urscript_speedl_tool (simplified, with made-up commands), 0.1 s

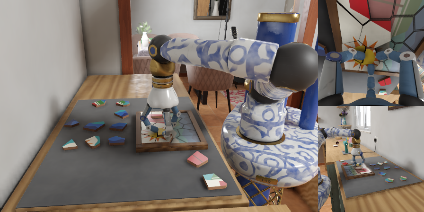R 12 371 710, 2 100 -1, 96 -2 -27, 28, tips 0 -23 133, 19 10 133, -18 11 132. Base. Camera 407, 0 37 93, 100 0 0

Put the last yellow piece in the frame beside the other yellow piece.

speedl(in_tool([-0.004, 0.002, 0.005, 0.00, 0.00, 0.00]), a=5)
rq_move(231)
set_thumb([0.000, 0.000, 0.000])
set_index([0.000, 0.000, 0.000])
set_middle([0.000, 0.000, 0.000])
set_base([0.000, 0.000, 0.00])
